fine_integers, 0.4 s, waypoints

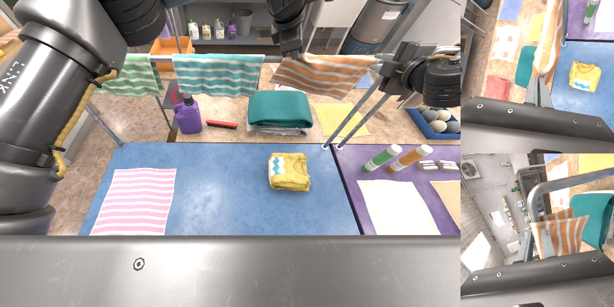R 601 -423 1344, 93 -1 -36, -36 0 -93, 17. L 627 -188 1354, 37 -44 -82, -91 1 -42, 2. Base. Head 0 58. Camera 118 0 1626, 53 0 -85, 0 -100 0
60117,-42305,134385,-14707,14810,-10267,1700,62707,-18820,135419,19813,-22265,9448,231,0,0,0,-14,10134

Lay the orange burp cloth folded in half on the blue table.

60243,-42365,133674,-13635,13731,-11134,1700,62743,-18864,135304,19867,-22222,9452,460,-41,0,3,-3,10131
